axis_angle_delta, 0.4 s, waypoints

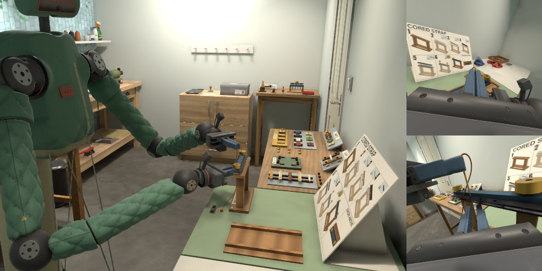R 794 7 117, 71 71 0, 71 -71 0, 12. L 793 18 207, 71 -70 -1, -70 -71 0, 2. Base. Camera 961 -1216 597, -22 94 -27, 97 23 1

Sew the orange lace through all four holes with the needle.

right position: 0.0 0.0 0.0
left position: 0.0 0.1 -1.0; gripper: 0.0
base: 0.0 0.0 0.0
